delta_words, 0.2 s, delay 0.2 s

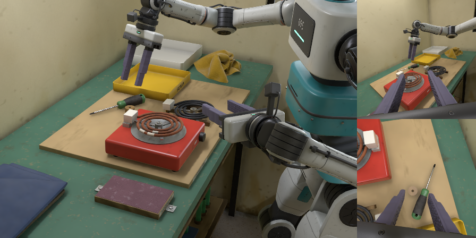R -127 589 1397, -24 94 -25, -74 -1 67, 55. L 113 470 965, -39 19 90, 92 0 40, 55. Base. Camera 714, 2 46 89, 100 -4 0

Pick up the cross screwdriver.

R left 58 down 38 away 14 tipnear 10 cw 11 tipleft 10 L left 46 up 3 away 101 tipnear 11 cw 3 tipleft 28 B500500500
